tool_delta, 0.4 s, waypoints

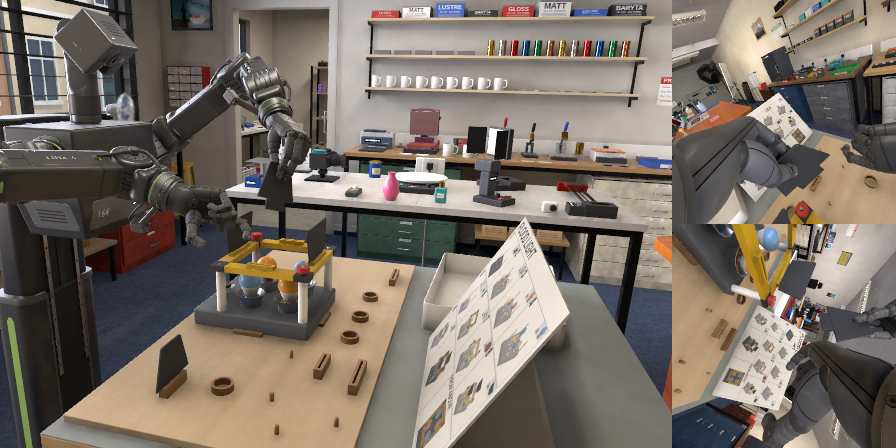R -166 232 752, 52 46 -72, 81 -1 58, 41, tips 12 3 98, 12 76 99, 5 36 62, -8 34 56, -18 32 50. L -93 146 882, -10 93 -35, -73 17 66, 0, tips 14 -32 104, 19 -44 105, 6 -42 105, -8 -36 47, -18 -35 42. Base. Camera 476, 1 26 97, 100 -3 0

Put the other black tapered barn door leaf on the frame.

R525477510515530523500t500500500m500500500r500500499l500500499 L430562507481484556500t500488495i499506497m498507496r499499500l500500500 B500500499
